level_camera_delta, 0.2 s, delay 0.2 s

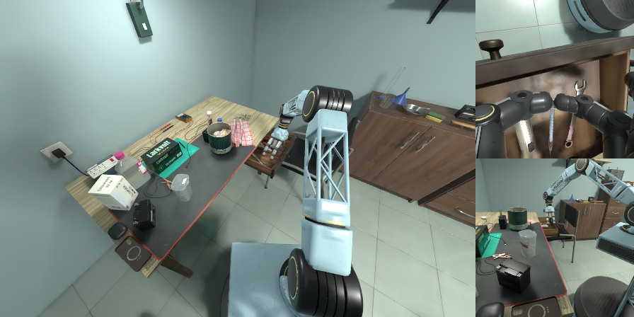R 262 783 760, -14 93 -34, -67 -34 -66, 1, tips 0 -15 158, 30 100 173, 0 9 160, -30 100 173. Base. Head 2 48. Camera 1500, 0 74 67, 100 0 0

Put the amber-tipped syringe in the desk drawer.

R502522499498499498499t500502499i500500500m500495497r500500500 B500500500 E500500
